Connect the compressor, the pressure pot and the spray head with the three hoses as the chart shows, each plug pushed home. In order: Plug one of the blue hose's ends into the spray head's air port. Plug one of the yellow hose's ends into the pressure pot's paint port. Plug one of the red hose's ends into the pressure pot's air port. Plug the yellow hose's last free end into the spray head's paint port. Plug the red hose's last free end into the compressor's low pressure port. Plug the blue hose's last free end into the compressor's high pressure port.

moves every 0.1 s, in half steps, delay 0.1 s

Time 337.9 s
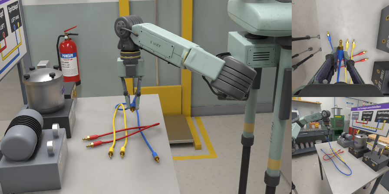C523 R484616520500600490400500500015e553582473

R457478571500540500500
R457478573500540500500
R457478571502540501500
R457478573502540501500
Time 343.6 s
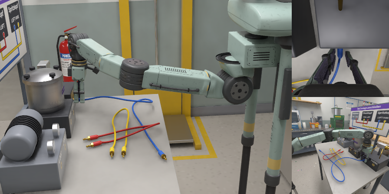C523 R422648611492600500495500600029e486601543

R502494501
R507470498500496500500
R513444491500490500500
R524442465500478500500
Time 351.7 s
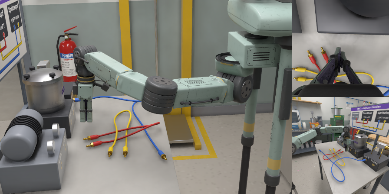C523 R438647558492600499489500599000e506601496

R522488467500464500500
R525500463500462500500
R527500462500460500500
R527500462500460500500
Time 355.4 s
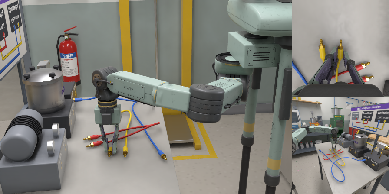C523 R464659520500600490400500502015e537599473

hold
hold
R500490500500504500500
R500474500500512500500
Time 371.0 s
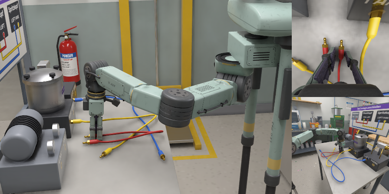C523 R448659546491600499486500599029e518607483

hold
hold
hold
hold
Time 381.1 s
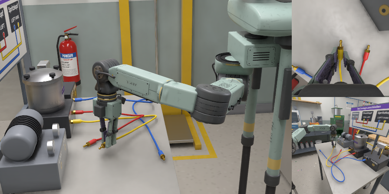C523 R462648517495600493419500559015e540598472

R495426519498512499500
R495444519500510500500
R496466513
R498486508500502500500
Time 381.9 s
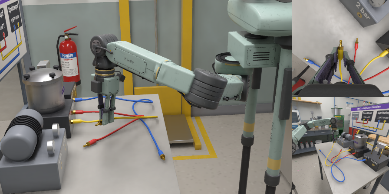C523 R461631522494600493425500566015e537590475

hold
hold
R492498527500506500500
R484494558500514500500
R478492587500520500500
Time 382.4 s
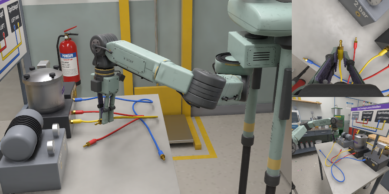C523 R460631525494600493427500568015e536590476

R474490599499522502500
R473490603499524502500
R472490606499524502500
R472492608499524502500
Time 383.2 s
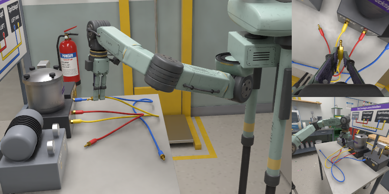C523 R449627567490599495453500588015e510585498

R474496607499522502500
R474498609501520502500
R474498607501520502500
R474498609501520502500
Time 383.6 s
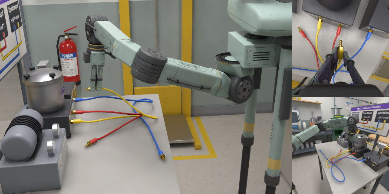C523 R443626590489599496467500594015e499584515

R474500607499518502500
R475504605501518502500
R473512603501518502500
R474536592501516502500
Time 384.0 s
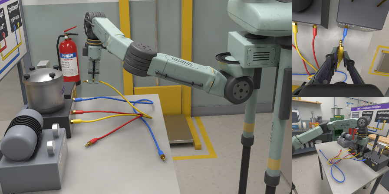C523 R438627612487599497480500598015e492585535

R477562583501516502500
R478584564501514502500
R479588546501510502500
R471572529501506502500
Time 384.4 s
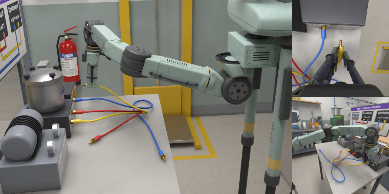C523 R434640628486599499491500600015e488591550

R465548519
R475522508
hold
R500500500500500500500
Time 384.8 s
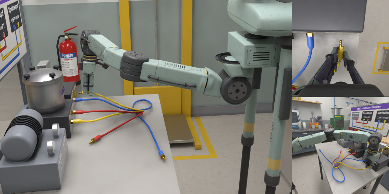C523 R428649631486599499493500600015e486598556

hold
R500500500
R498500499
R488500499
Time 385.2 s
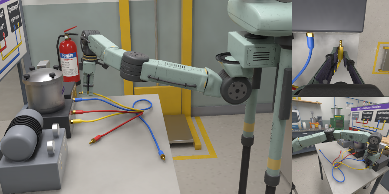C523 R428649631486599499494500600015e486598556

R477500500500498500500
R475502499
R477500500
R477500500499500502500
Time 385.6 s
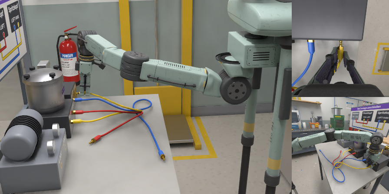C523 R424649631486599499493500600015e486598559

R477500500
R475500499
R475500499
hold
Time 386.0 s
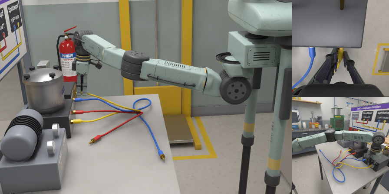C523 R421649631487599498493501600015e486599562

hold
hold
hold
R496500501
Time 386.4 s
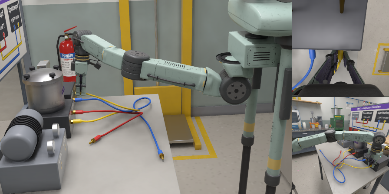C523 R420649631487599498493501600015e486599563

R504500501
R506500500
hold
hold
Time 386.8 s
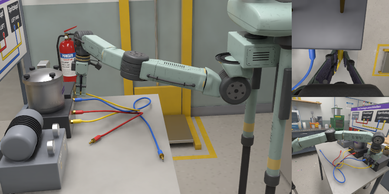C523 R420649630485599499493500600015e486599561

R504498501501500498514
hold
hold
hold
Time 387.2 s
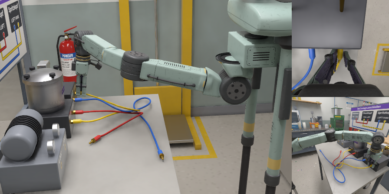C523 R421649631485599499493500600022e486599561

hold
hold
R502496501
R506472500500498500500
R510448493500494500500
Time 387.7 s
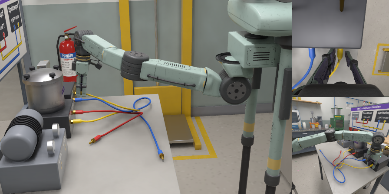C523 R421649631486599499493500600029e486599561

R521444462500486500500
R529456427501478498500
R532476401501472498500
R532492395501470498500
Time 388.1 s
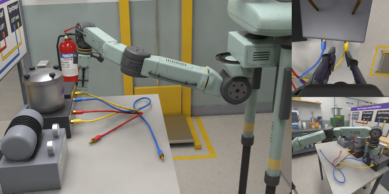C523 R425639623486599498484500599029e487593553

R532502395499472496500
R531502390499470496500
R531500390501470496500
R531500388501470496500
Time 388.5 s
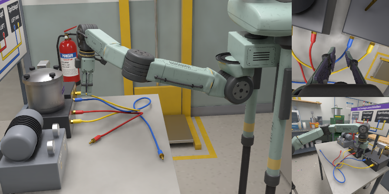C523 R431638602487599496464500593029e491590532

R533500391501472496500
R532502393499472496500
R533500391499470498500
R533500391501470498500
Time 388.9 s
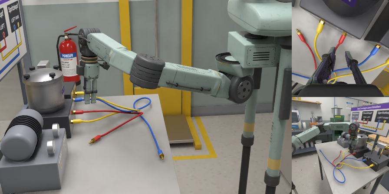C523 R438638580490599494446499584029e499589512

R533502391501470496500
R530504394501470496500
R529518398501468498500
R528534406501470498500
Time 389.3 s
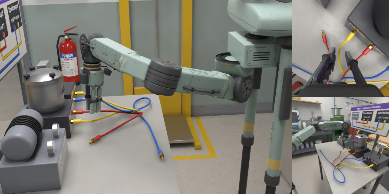C523 R444638557492599493429500571029e510588496

R521546433501474496500
R512548458501480498500
R505532483500490500500
hold
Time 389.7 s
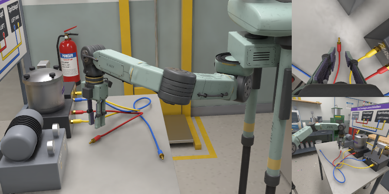C523 R449646543495600493417500556029e519592486

hold
hold
R500524500501502498500
R502548501499504498500
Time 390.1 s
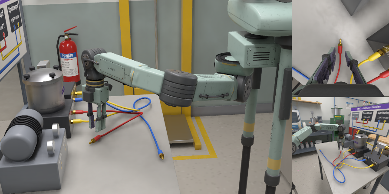C523 R449648542495600493417500555029e519592486

R500556500
R500546500500502500500
R500526500
hold
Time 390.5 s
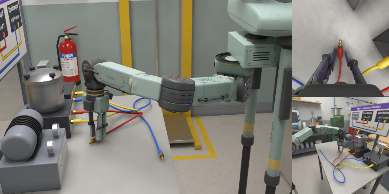C523 R449657542496600492418501557029e518597485

hold
R500500500
R500500500500500500471
hold
hold
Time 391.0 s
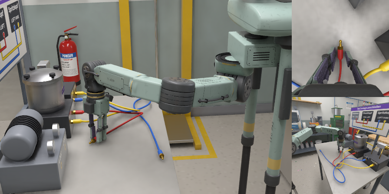C523 R449659542496600492418501557029e518597485

hold
hold
hold
hold
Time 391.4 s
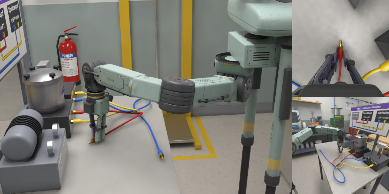C523 R449658542496600492418501557015e518597485

hold
R500498500500502500500
R499482498500508500500
R500464494500516500500e507494496
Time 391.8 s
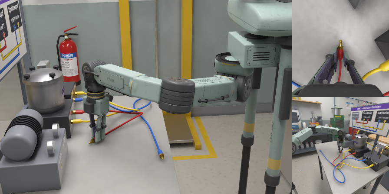C523 R449658542496600492418501557015e518597485

R501460482499526502500
R500468471499532502500
R498478462500532500500
R498484462498532499500
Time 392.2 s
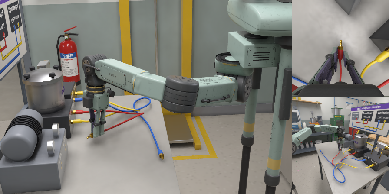C523 R449652538493600493429500570015e521596483

R499492466498526499500
R500496477500518500500
R499498487500510500500
R499498496
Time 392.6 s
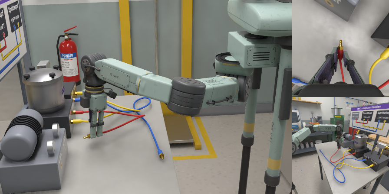C523 R449649532492600494443500582015e525597480

hold
hold
R501498490500508500500
R498498477500518500500
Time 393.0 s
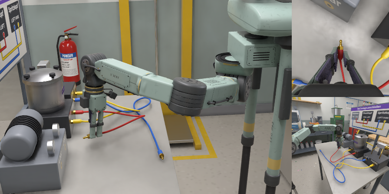C523 R449649531492600494444501583015e525597480

R498496464500526500500
R495496457499530502500
R493496452499532502500
R491498450500532500500
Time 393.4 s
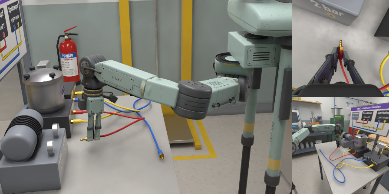C523 R448648523490599496461500592015e528598477

R487500449500532500500
R485500450499530502500
R476500460499524502500
R470498473499516502500
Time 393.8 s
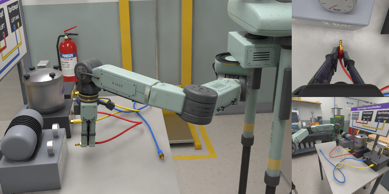C523 R445648513489599498482500598015e532601475

R479500488498510499500
R491500495
hold
hold
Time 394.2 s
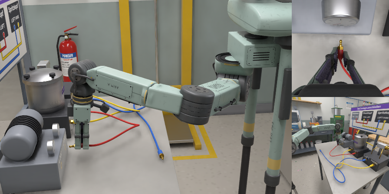C523 R441648511489599498488501599015e530601476

R488500499502500501500
R474502497
R470502496
R474500497499502502500
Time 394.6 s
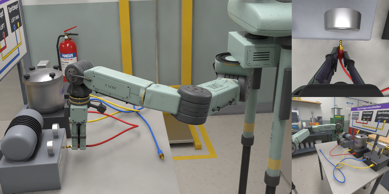C523 R438648510489599499488500599015e528602477

R474500497
R472500496
R480500498
hold
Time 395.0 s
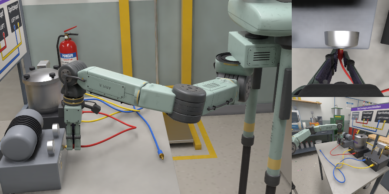C523 R434648510490599499489500599015e525602479

hold
hold
R500500500
R506500500
hold
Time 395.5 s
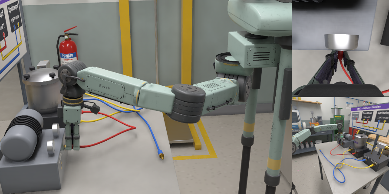C523 R434648510488599499488500599015e524602479

R506498500
hold
hold
R506498500501500498514
hold
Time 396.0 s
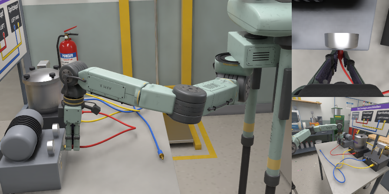C523 R434648510488599499488500599015e525602479

hold
hold
hold
hold
R506486502500498500500
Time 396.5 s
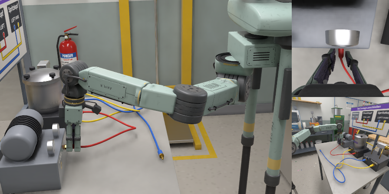C523 R435648510488599499488500599029e526602478

R516462502500494500500
R532446503500484500500
R551450504500474500500
R562470503500466500500
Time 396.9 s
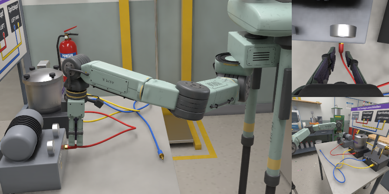C523 R438642510488599498483500599029e528598478

R563486503501462498500
R562498503501462498500
R563500505502462499500
R563500503502462499500
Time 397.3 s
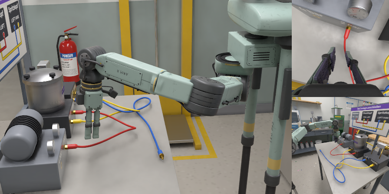C523 R451638511489599495458500591029e537594474

R565500504501462496500
R565502504501462496500
R562502503501462498500
R563500503501462498500
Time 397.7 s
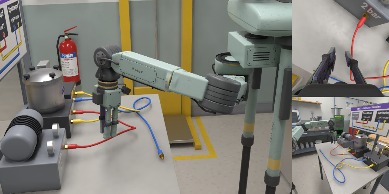C523 R464638512491599493436500576029e547592471

R563500503501462498500
R562500503502464499500
R563500503502462499500
R563500503501462498500
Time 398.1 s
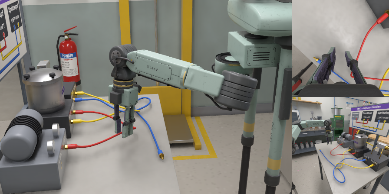C523 R477638512493599492417499556029e557589469

R563500503501462498500
R562500503502464499500
R562500501502464499500
R560504500501462498500
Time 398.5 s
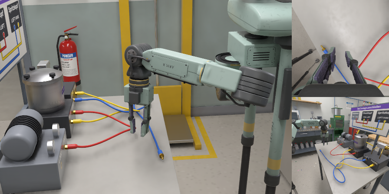C523 R491638513496600491405499532029e568586468

R554512501501462498500
R545522502501462498500
R539534503502462499500
R529538502502468499500
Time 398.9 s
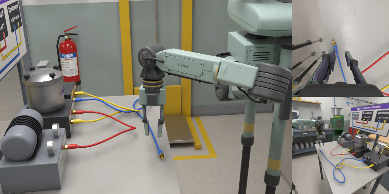C523 R502640513499600491400499505029e578584469

R518538501501474498500
R510526501500482500500
R504512501
hold
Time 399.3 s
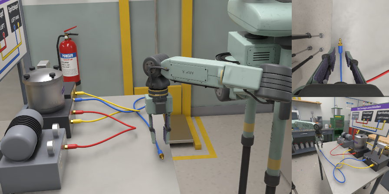C523 R506647513501600491401500485029e581585469

hold
hold
R498524501496498499500
R498546501494498498500
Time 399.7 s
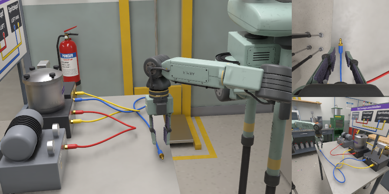C523 R506648513501600491401499484029e582585469

R498554499
R499546498498498499500
R501528498
hold
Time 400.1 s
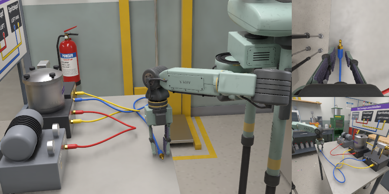C523 R506658513502599489401500483029e578587468

hold
hold
R500500500500500500471
hold
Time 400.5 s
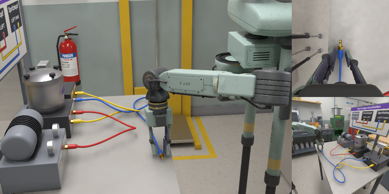C523 R506659513502599489401500483029e578587468

hold
hold
hold
hold
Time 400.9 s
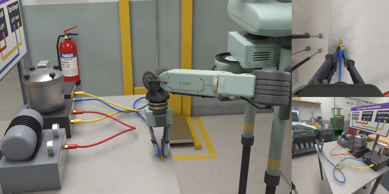C523 R506659513502599489401500483015e578587468

hold
hold
R500488500500502500500
R500468500500506500500
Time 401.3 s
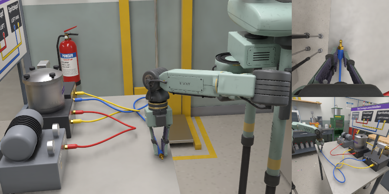C523 R506659513502599489401500483015e578587468

R497446497500512500500
R493432496500516500500
R491432495501518498500
R491446495501516498500
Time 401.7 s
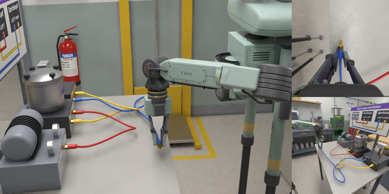C523 R505647513501599489400500492015e580585469

R493466496500510500500
R496484499
hold
hold
